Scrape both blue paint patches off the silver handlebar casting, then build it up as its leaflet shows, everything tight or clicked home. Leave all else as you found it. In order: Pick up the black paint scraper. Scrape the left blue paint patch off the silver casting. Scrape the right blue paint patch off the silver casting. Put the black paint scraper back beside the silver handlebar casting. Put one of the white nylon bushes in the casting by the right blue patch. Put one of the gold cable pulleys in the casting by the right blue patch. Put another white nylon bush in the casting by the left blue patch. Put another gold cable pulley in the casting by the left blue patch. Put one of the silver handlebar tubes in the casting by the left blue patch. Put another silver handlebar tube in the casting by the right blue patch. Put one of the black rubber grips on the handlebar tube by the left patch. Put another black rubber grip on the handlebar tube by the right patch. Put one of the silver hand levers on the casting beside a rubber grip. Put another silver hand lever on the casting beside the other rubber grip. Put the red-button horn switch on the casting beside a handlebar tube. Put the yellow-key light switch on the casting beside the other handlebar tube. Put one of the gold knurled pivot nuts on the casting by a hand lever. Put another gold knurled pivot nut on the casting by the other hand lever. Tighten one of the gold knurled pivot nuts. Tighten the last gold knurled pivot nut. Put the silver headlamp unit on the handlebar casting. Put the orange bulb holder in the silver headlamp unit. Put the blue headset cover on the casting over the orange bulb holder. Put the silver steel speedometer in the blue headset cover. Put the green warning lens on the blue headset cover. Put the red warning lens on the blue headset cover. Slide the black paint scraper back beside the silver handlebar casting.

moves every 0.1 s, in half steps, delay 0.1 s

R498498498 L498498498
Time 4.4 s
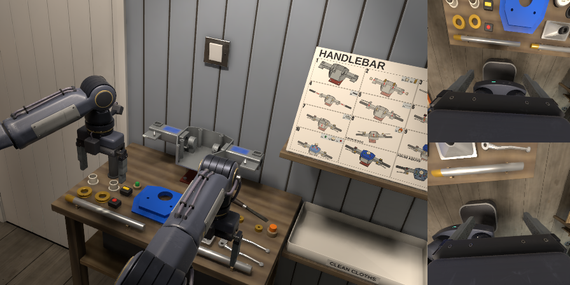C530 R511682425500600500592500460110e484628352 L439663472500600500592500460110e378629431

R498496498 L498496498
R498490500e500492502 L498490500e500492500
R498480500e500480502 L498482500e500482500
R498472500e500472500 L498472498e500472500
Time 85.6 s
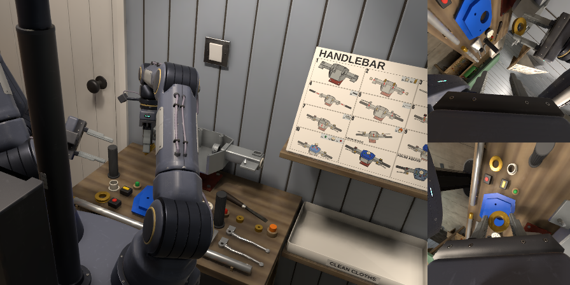C530 R465672525503596471504529596047e485594469 L439658494595532499526423559050e369567470

R619466529508512451500
R621474533510514451500
R618482537510514453500
R618488541512514455500
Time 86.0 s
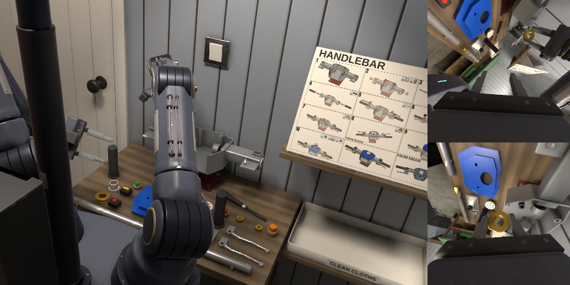C530 R494665533538589475525516595047e483598471 L439658494595532499526423558050e369567470

R616494540514514455500
R601498534515514460500
R585504531517514462500
R558516521514510465500
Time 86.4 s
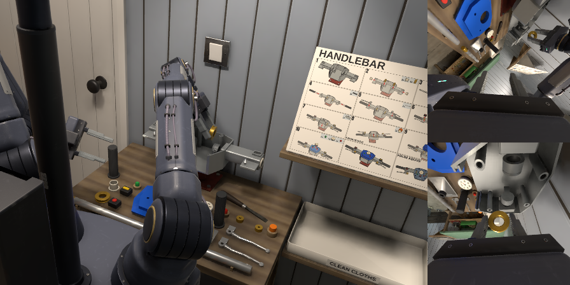C530 R516664541561576478538496592047e484609476 L439658494595532499527423559050e369566470

R535528510512508471500
R516522504506506485500
hold
R502500496500500500500
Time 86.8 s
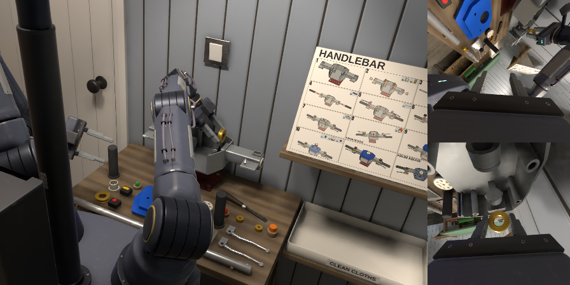C530 R520669543569569479541486590047e483615478 L439658494595532499526423559050e369566470

hold
hold
R502506496
R502512496
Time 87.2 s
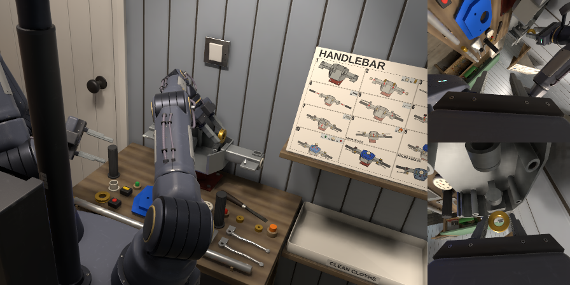C530 R520669543570569479541486590047e483616478 L439658494595532499526423558050e369567470

R502514496
R502514498
hold
hold
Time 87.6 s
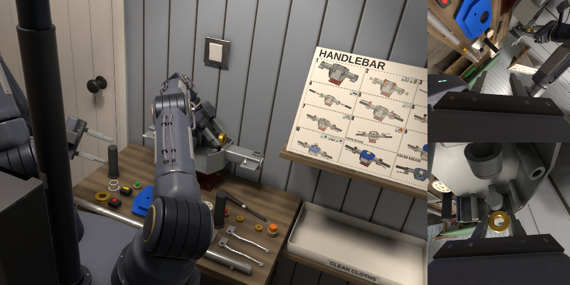C530 R521672543569569479541487590047e483617478 L439658494595532499526423559050e369567470

R500498496
hold
hold
R500516496
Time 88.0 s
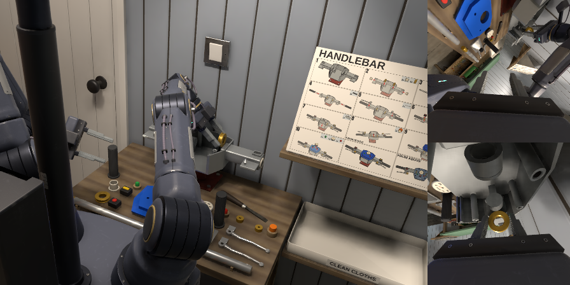C530 R521672543569569479541486590047e483617478 L439658494595532499526423559050e369567470

R500534496
R500542496
R500540496
R502528498
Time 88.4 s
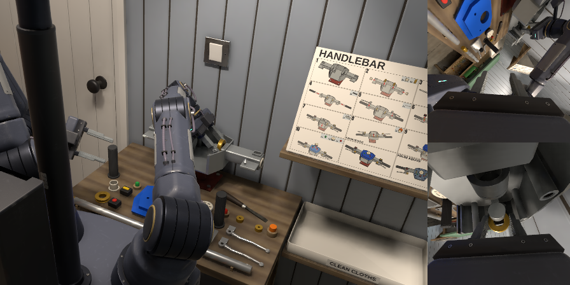C530 R521679543570569479541487590047e483620479 L439658494595532499527423559050e369567470

R502516498
R500506496
R500504496
hold
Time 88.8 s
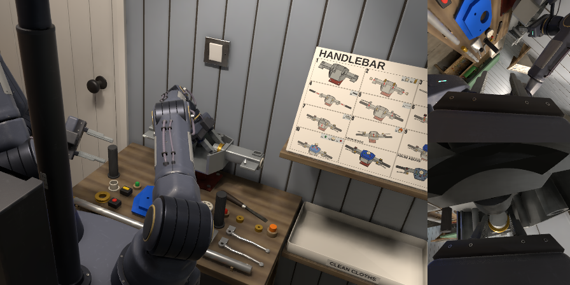C530 R520682543569569479541487590047e483622480 L439658494595532499526423558050e369566470

hold
R502502498502500500510
R502502498502500500507
hold
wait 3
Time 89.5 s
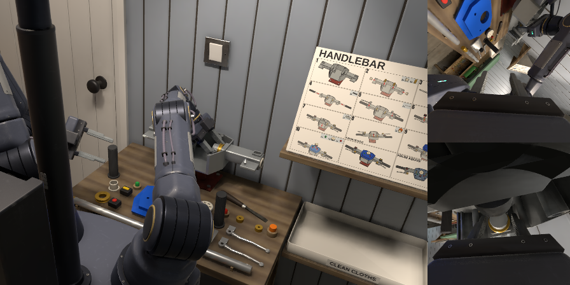C530 R520683543569569479541486590056e483622480 L439658494595532499526423559050e369567470

R500484496
R500456496
R496442498500498504500
R490448499501494512500
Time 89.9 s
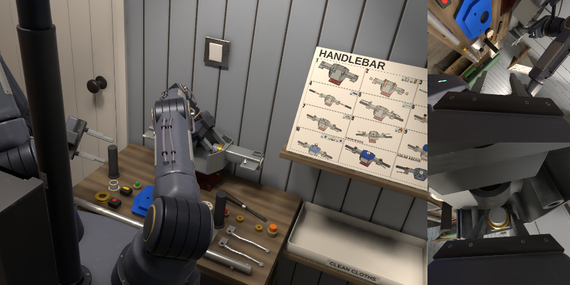C530 R521677543569569479541486590054e483618479 L439658494595532499526423558050e369566470

R474464497501490522500
R452474494503488529500
R427484491504486535490
R405486486503484539500
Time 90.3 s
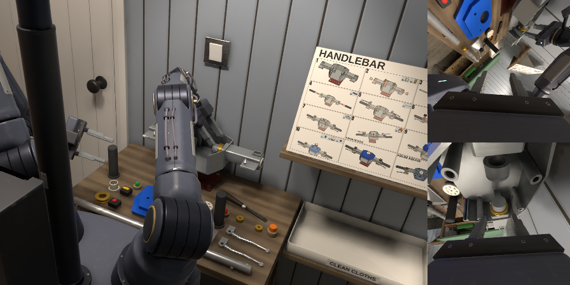C530 R513670543557581485536492593054e484605474 L439658494595532499526423559050e369567470

R390488478503482543500
R388494474503482545500
R389502472503482545500
R387512470501482544500e509466477
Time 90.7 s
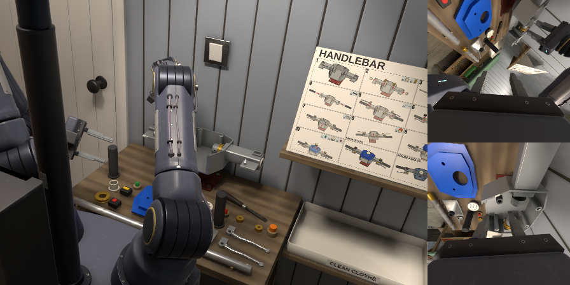C530 R492669540534594492525498597044e484594469 L439658494595532499526423558050e369567470

R387524470500482546500e512478485
R391536472500482546500
R396544475503484545500
R398552477503486541500
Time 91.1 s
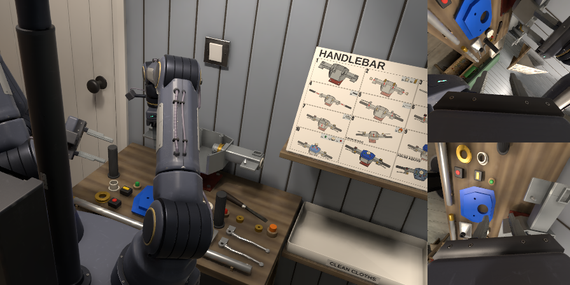C530 R464675533498600496509504599044e488589466 L439658494595532499526423558050e369567470

R402558478501486538500
R408560479501486538500
R416560480503488539500
R426558481504488537500
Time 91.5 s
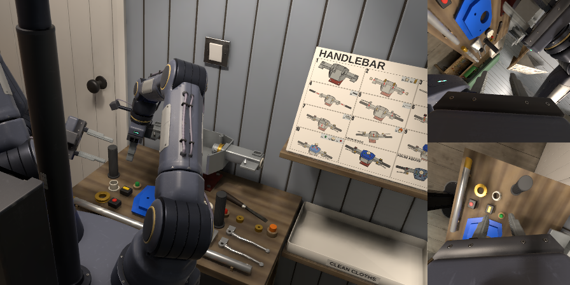C530 R442687529470595495497504600044e492595470 L439658494595532499526423559050e369567470

R447556485504490531500
R469558490503494525500
R489544495502496514500
R499520496501498506500
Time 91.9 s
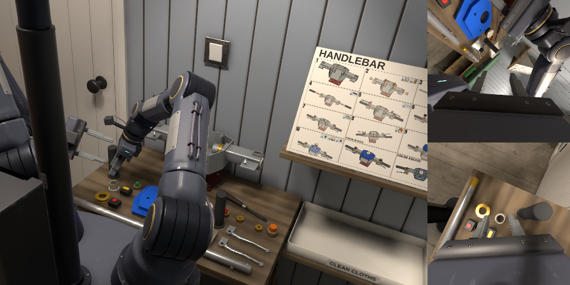C530 R432700526452587495490501600044e497605475 L439658494595532499527423559050e369567470

R500502498
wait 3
R502500498
hold
R502500498
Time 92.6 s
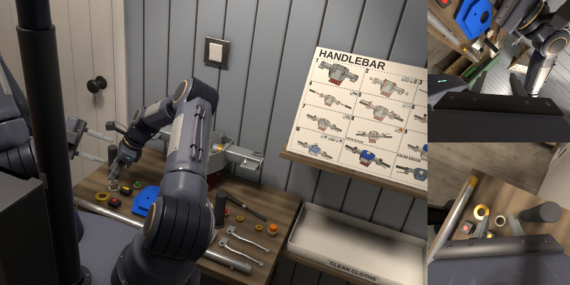C530 R432701526450587495490500599044e497606475 L439658494595532499526423559050e369567470

hold
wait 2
R504516499
R506534501
R506542501
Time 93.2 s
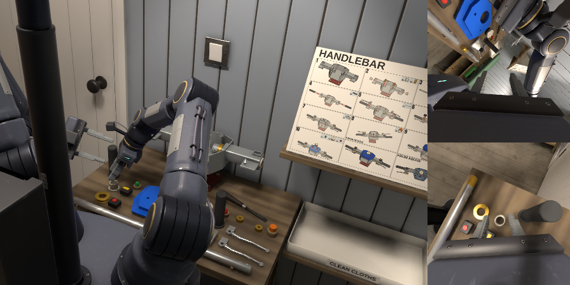C530 R432703526451587495490500599044e497607476 L439658494595532499526423558050e369567470

R502538500
R502526498
R502512498500500500460
R502502498500500500460
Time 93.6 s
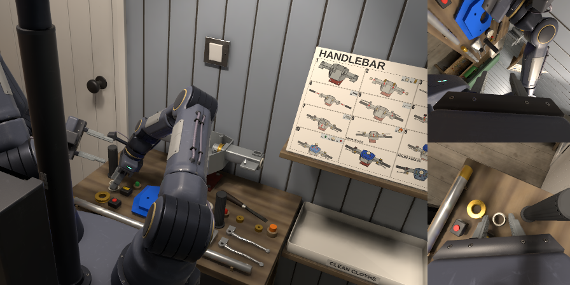C530 R433711527450587495490500599044e497613478 L439658494595532499526423559050e369567470

R500498498500500500460
R500498498
R500498498502500500468
hold
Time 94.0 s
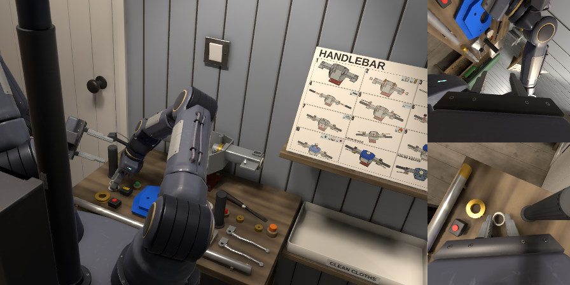C530 R433711527450587495490500599027e497613478 L439658494595532499526423558050e369567470

R500494498
R500474498
R502452496498504502500
R507444489484518502500
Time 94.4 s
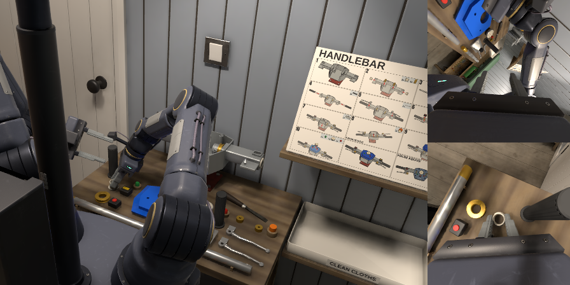C530 R433708527450587495490500600027e498610477 L439658494595532499526423559050e369567470

R512444483469532504500
R523448475459542507500
R534450468454546511500
R541450463452546512500e541472481
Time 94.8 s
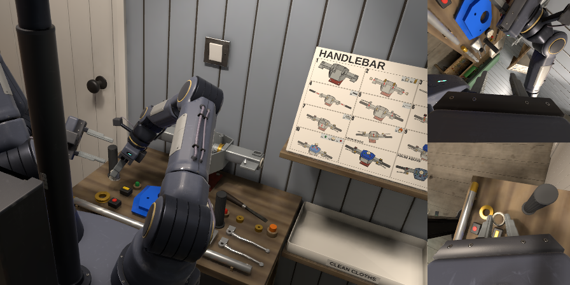C530 R437696523445583488516524596027e503603473 L439658494595532499526423559050e369567470

R541448461452546512500
R539450464452546514500
R542452467452548516500
R540456473456546517500
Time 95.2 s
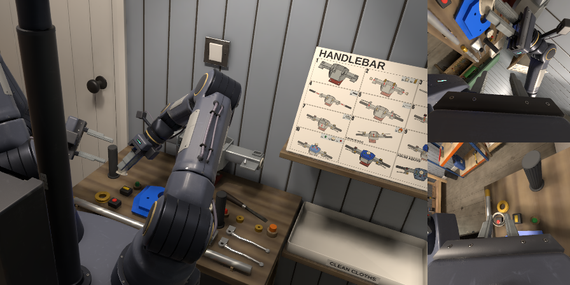C530 R444687516433572483540554574027e511598469 L439658494595532499526423558050e369567470

R535456476457548519500
R533458478459550521500
R532458482459550521500
R532462486461550521500
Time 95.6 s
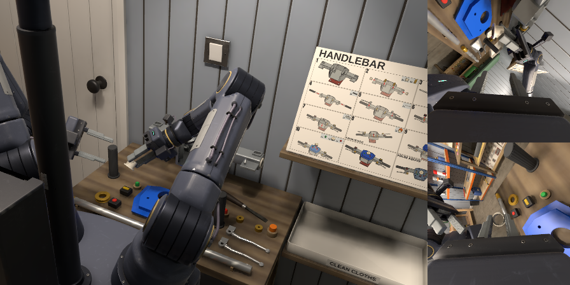C530 R452677511418557489551579534027e524593462 L439658494595532499526423559050e369567470

R532466488463552524500
R531470490467554524500
R531472492467554522500
R531474492469554520500
